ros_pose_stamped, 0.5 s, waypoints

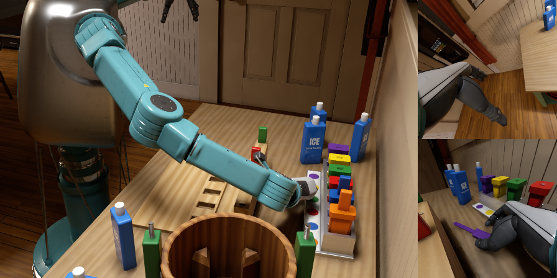R 503 -528 14, 4 69 -72, 100 -5 0, 25, tips 16 19 124, 15 74 126, 6 43 74. L 398 173 303, 0 0 -100, -100 0 0, 96, tips 15 12 123, 21 -106 124, 4 -106 125. Base. Camera 67 -1277 628, 26 84 -48, 96 -29 0
right_pose: {position: {x: 0.5035, y: -0.5275, z: 0.0137}, orientation: {x: -0.671, y: -0.639, z: -0.273, w: 0.257}}
right_gripper: {position: 0.0251}
right_thumb: {thumb_x: 0.0158, thumb_y: 0.0189, thumb_z: 0.1245}
right_index: {index_x: 0.0151, index_y: 0.0744, index_z: 0.1257}
right_middle: {middle_x: 0.0061, middle_y: 0.0434, middle_z: 0.0740}
left_pose: {position: {x: 0.3984, y: 0.1728, z: 0.3030}, orientation: {x: 0.707, y: -0.707, z: 0.000, w: 0.000}}
left_gripper: {position: 0.0960}
left_thumb: {thumb_x: 0.0152, thumb_y: 0.0120, thumb_z: 0.1231}
left_index: {index_x: 0.0212, index_y: -0.1057, index_z: 0.1242}
left_middle: {middle_x: 0.0041, middle_y: -0.1062, middle_z: 0.1253}
base: {forward: 0.0000, left: 0.0000, turn_left: 0.000}

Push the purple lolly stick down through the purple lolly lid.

right_pose: {position: {x: 0.5048, y: -0.5309, z: 0.0127}, orientation: {x: -0.679, y: -0.626, z: -0.281, w: 0.259}}
right_gripper: {position: 0.0200}
right_thumb: {thumb_x: 0.0146, thumb_y: 0.0238, thumb_z: 0.1245}
right_index: {index_x: 0.0152, index_y: 0.0684, index_z: 0.1257}
right_middle: {middle_x: 0.0058, middle_y: 0.0439, middle_z: 0.0735}
left_pose: {position: {x: 0.3981, y: 0.1728, z: 0.3037}, orientation: {x: 0.707, y: -0.707, z: 0.000, w: 0.000}}
